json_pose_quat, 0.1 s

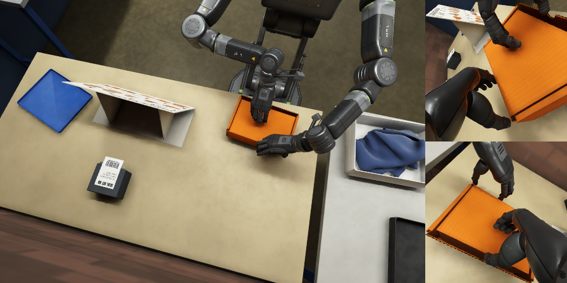R 463 4 902, -10 18 -98, 99 -7 -12, 57, tips 15 13 125, 21 84 126, 5 87 124, -13 87 121, -27 86 110. L 610 67 882, 18 -1 -98, 7 100 0, 78, tips 15 0 125, 21 -94 125, 4 -93 125, -13 -94 122, -28 -95 107. Base. Camera 938 -56 1818, -30 -11 -95, -30 95 -2
{"right": {"position": [0.463, 0.004, 0.902], "rotation": [0.102, -0.732, -0.673, -0.024], "gripper": 0.057, "thumb": [0.015, 0.013, 0.125], "index": [0.021, 0.084, 0.126], "middle": [0.005, 0.087, 0.124], "ring": [-0.013, 0.087, 0.121], "little": [-0.027, 0.086, 0.110]}, "left": {"position": [0.610, 0.067, 0.882], "rotation": [0.089, 0.036, 0.995, -0.002], "gripper": 0.078, "thumb": [0.015, 0.000, 0.125], "index": [0.021, -0.094, 0.125], "middle": [0.004, -0.093, 0.125], "ring": [-0.013, -0.094, 0.122], "little": [-0.028, -0.095, 0.107]}, "base": [0.000, 0.000, 0.000]}

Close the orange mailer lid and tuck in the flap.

{"right": {"position": [0.461, 0.005, 0.897], "rotation": [0.111, -0.731, -0.673, -0.016], "gripper": 0.067, "thumb": [0.015, 0.005, 0.125], "index": [0.021, 0.088, 0.126], "middle": [0.004, 0.087, 0.125], "ring": [-0.013, 0.088, 0.122], "little": [-0.027, 0.090, 0.109]}, "left": {"thumb": [0.015, -0.001, 0.125], "index": [0.021, -0.093, 0.125]}}
